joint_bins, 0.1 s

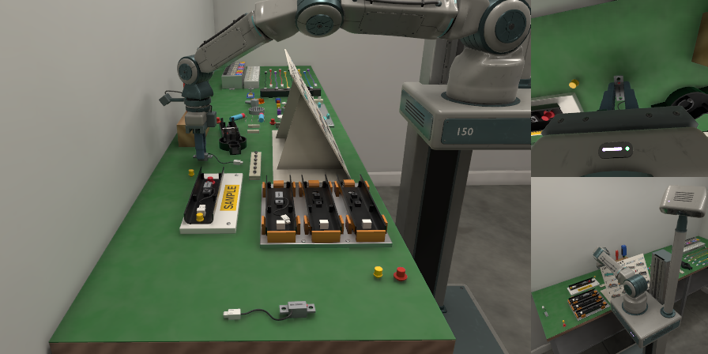R joints 80 80 -43 54 49 61 -27, -32 -672 32, 0 -1 -100, -100 4 0, 15. Torso joints 613. Base. Camera 1066 -452 446, -91 -4 -40, -4 100 -1

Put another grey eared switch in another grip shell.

124 121 125 137 129 129 124 0 129 128 128 128
